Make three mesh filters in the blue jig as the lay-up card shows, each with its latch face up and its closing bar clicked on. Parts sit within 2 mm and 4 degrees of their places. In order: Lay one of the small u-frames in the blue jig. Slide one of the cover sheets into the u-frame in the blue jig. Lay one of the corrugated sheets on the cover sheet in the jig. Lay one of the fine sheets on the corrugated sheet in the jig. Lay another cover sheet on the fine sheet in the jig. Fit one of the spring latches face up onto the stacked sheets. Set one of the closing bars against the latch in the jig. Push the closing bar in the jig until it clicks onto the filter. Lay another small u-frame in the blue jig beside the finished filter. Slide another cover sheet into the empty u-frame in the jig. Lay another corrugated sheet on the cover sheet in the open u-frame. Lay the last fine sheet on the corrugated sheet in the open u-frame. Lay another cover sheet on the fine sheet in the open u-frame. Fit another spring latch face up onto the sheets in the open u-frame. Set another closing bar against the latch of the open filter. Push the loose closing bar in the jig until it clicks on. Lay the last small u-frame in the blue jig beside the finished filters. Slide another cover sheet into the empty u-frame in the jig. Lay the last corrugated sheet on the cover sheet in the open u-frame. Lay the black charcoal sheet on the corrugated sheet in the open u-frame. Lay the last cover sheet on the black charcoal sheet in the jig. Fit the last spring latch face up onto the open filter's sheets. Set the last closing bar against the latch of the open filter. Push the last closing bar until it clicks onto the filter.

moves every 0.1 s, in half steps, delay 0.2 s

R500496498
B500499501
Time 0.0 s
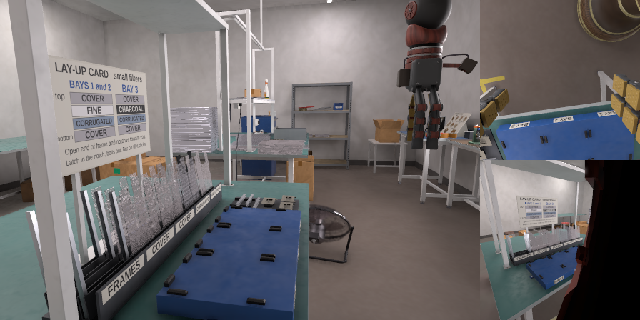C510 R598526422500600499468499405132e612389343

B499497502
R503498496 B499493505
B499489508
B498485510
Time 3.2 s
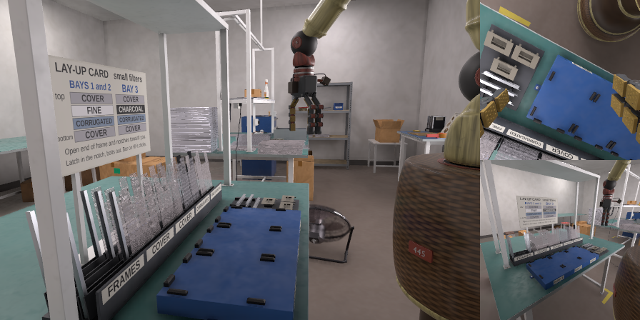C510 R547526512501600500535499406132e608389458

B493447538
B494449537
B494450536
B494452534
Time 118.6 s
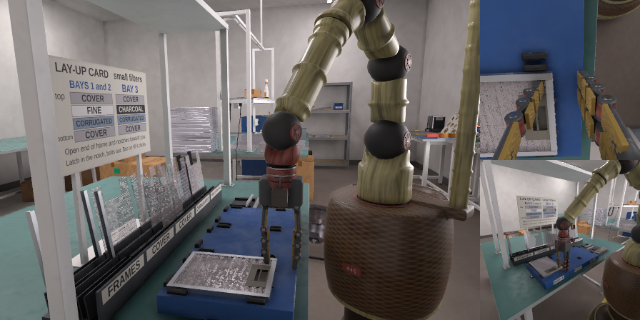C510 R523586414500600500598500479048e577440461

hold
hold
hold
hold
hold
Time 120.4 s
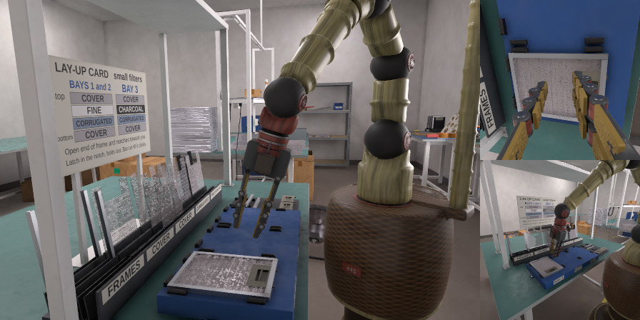C510 R496564414460591510589541482031e584436465

R399474499528484546500
R415484502535478537500
R429492504542476528500
R445500504546474519500
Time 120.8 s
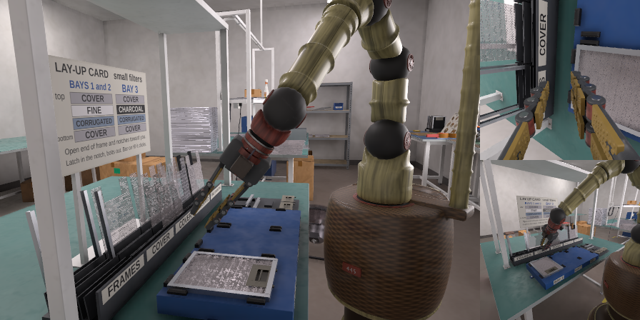C510 R477560414436574520576565501031e580442459

R455506505549474513500
R458510508549474511500
R459510506549474511500
R461508506549474511500
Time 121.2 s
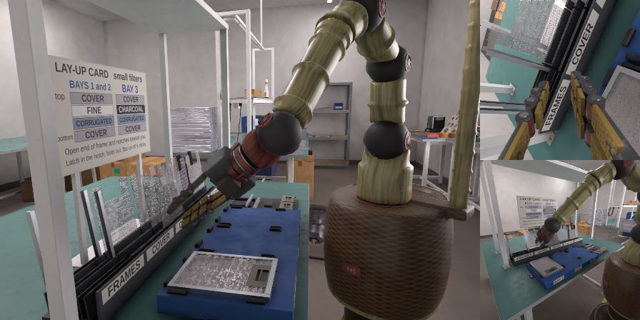C510 R467560414425559529566565537031e573449451

R461508506549474511500
R461508506549474509500
R461508506549474509500
R461508506549474509500
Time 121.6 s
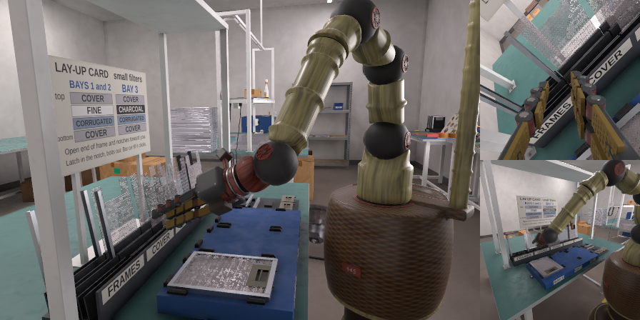C510 R457563415415540533550547573031e567457445

R461510506549474509500
R463508505547474511500
R465506505543476510500
R469504506537480507500
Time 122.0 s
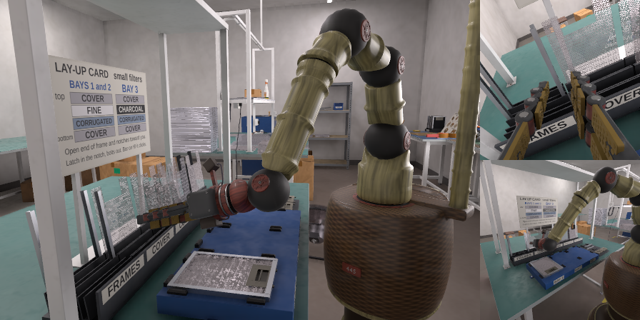C510 R449565416407524527532520593031e561464442

R475504504529484506500
R483504504521488505500
R489500504514492502500
R495498503508496501500
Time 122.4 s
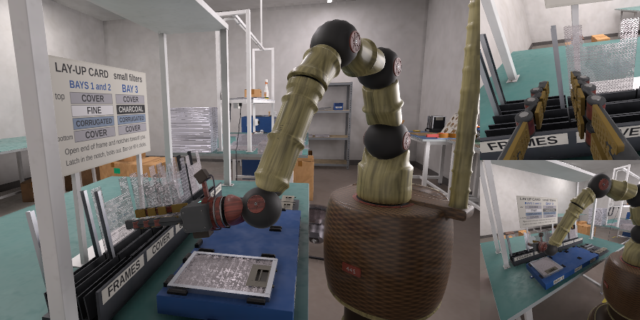C510 R444566416404516521522503597031e557469442

hold
hold
hold
R489498504
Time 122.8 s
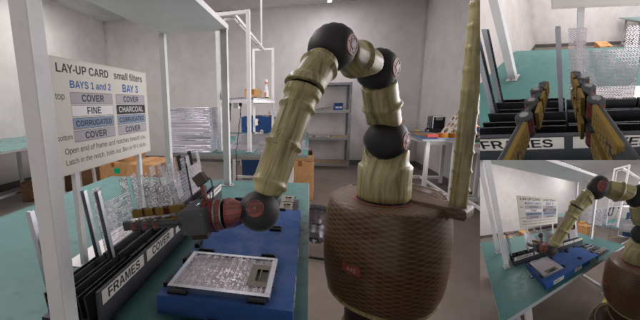C510 R443566416403515520520499598031e556470443

R475500506
R458504510
R450504513498500500494
R448504513
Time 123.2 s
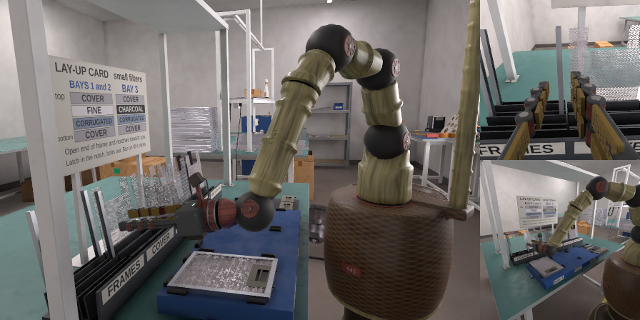C510 R438567417403515520521500598031e553471443

R452502511500500500491
R464502511
R475500508
R487498506
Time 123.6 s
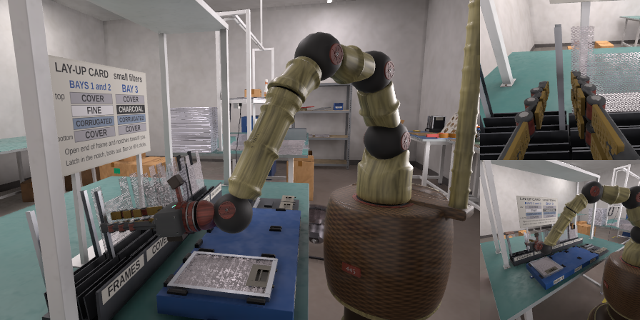C510 R428569419403515521521500598030e548475444

hold
hold
R502496500500500500485
hold
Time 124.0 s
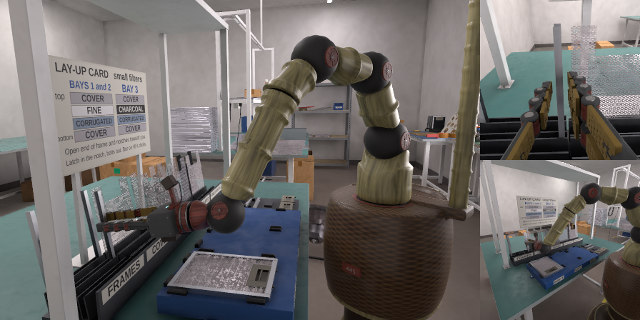C510 R426569420403515521521500598021e547476445

hold
hold
hold
hold
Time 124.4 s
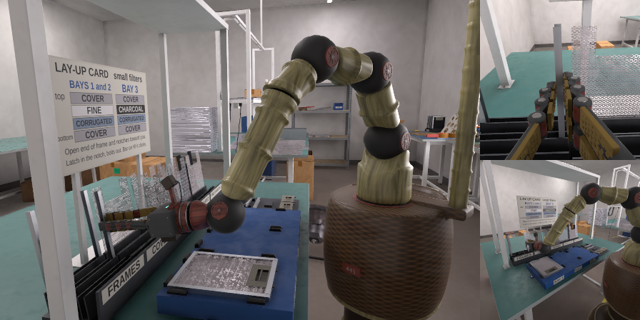C510 R426569420403515521521500598009e547476445

R502496502500500500497
hold
hold
hold
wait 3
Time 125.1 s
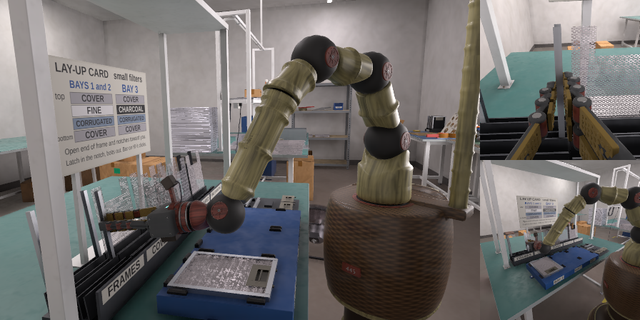C510 R426569420403515521521500598008e547476445

hold
hold
R504496501
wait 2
R502498500
hold
R502494500
R500480502
R498462502
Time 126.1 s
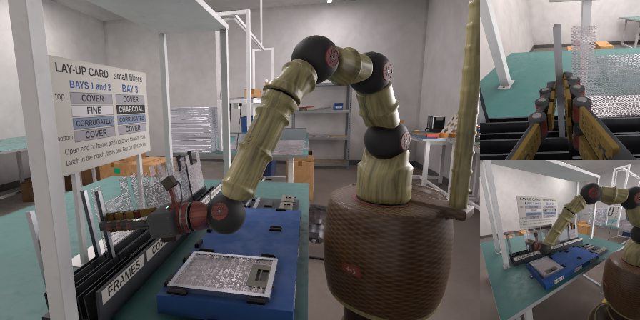C510 R426569420403515521521500598008e547476444

R495442503
R493434503
R491424505
R497418504
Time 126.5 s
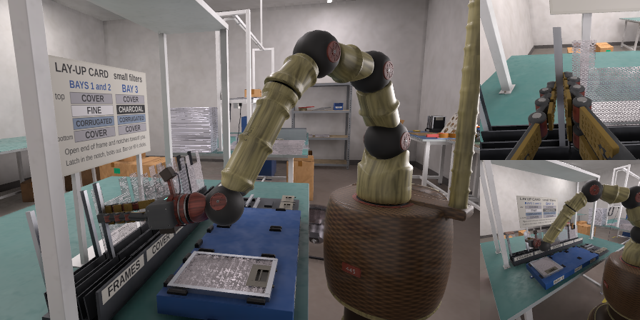C510 R425559420403515521521500598008e549470447

R533428495498500500500
R577448487
R610466482494504499500
R620478483484508498500
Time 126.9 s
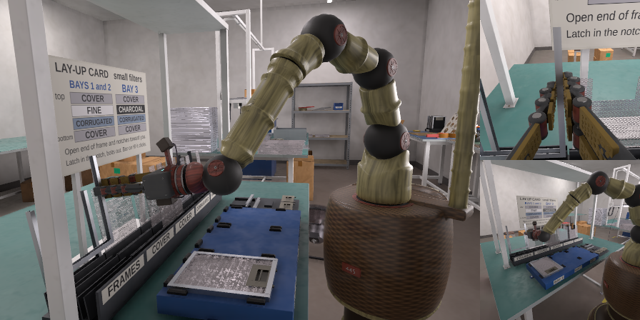C510 R431545418403516520521500598008e558459450

R606490491469518493500
R583496502453526491500
R568500508443530490500
R561500511441532489500
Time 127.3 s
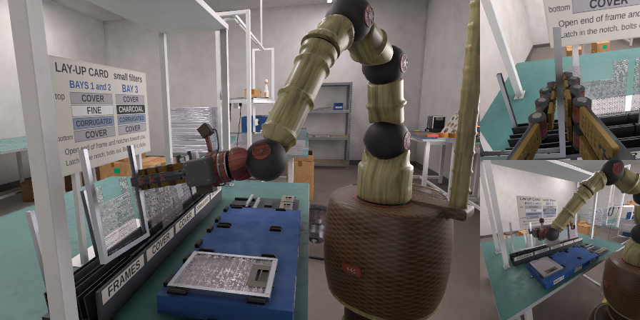C510 R453542416407524527531520593008e571451450

R561498511439532487500
R561498511437534487500
R561498511437534489500
R561500511439532489500
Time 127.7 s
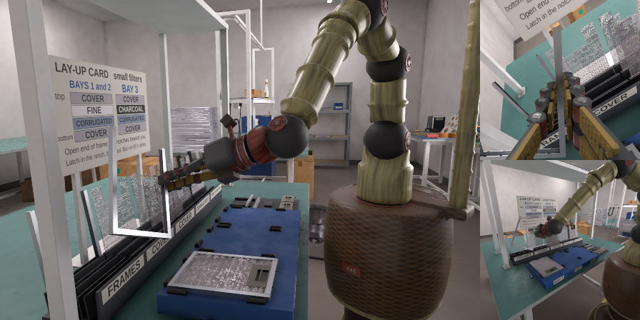C510 R465542417415541532550549572008e579444455

R559498511439532487500
R559498511439534487500
R557502512439536487500
R555508514443540488500
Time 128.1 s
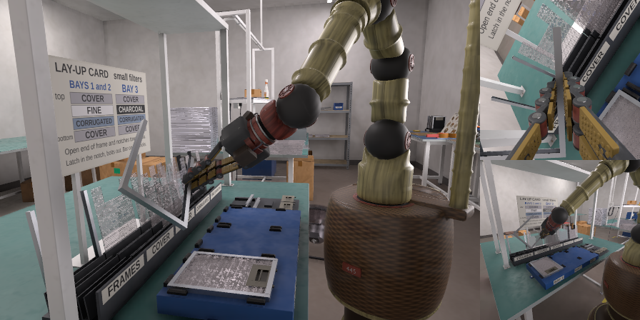C510 R479542419427563526568569526008e588437464

R549512513447544486500
R542520514452550485500
R534526515458554486500
R530532518464558485500
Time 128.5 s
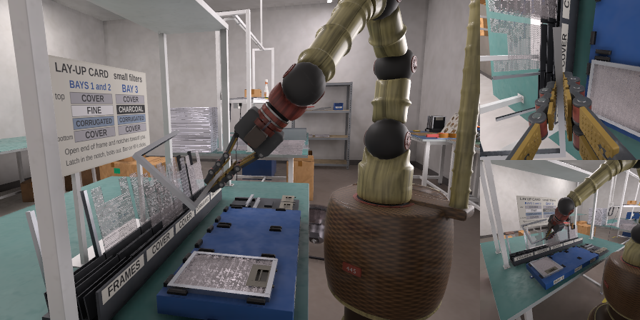C510 R489545421438576520574565483008e593434471

R525536520468560481500
R521538519470562482500
R519538519472562482500
R519538519474560482500
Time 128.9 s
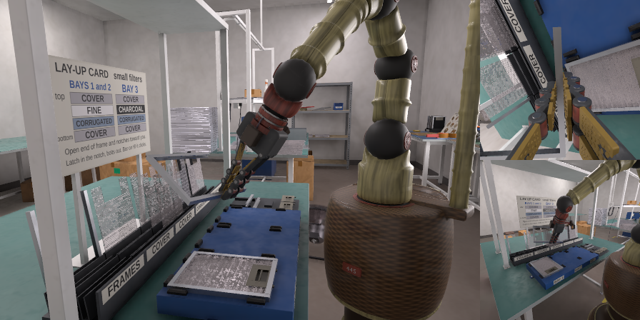C510 R495553425459588522560545433008e589435470

R519536519474560482500
R519538519472560482500
R518536517472560482500e471516506
R518536517474558482500e473516508
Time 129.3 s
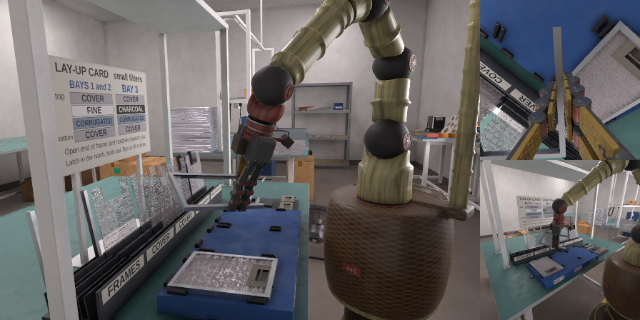C510 R500562428480596518527523407008e583437469

R518534515476552484500e476514509
R516532514478546487500
R512544512483534489500
R509556507489524492500
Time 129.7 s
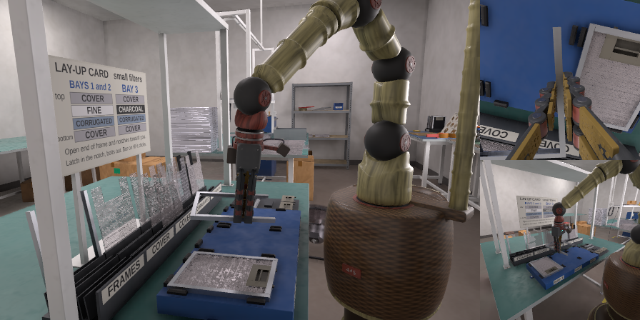C510 R503569430495600506494506400008e579439472

R505554505495512495500
R502538502
R502518502
hold
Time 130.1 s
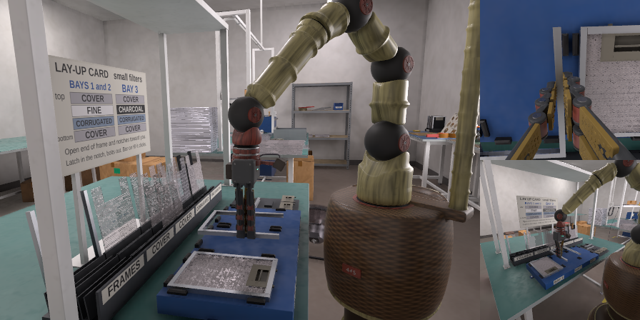C510 R504580432500600500479500402008e574443471

hold
hold
R500510500500502502500
R500524500
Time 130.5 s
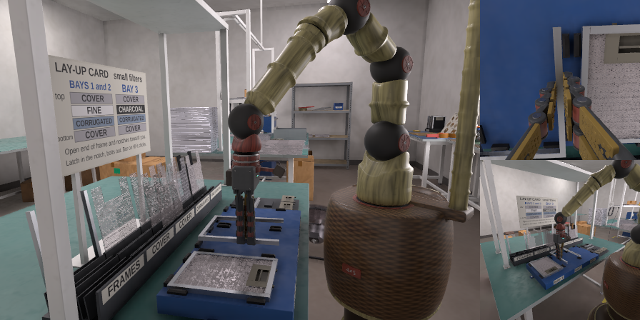C510 R504582432500600500480500402008e574443471

R500528500498502502500
R500520502
R499512504
R497506504
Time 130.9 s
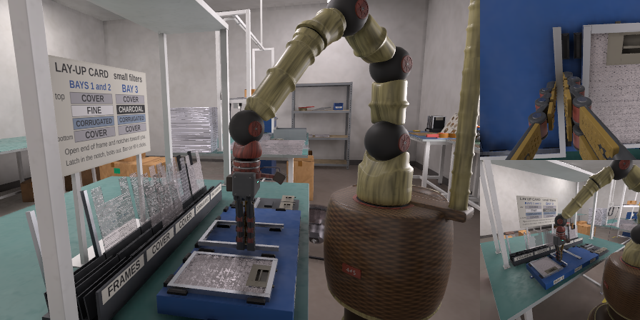C510 R504587431499600499478499402008e571445470

R498502502
hold
hold
hold
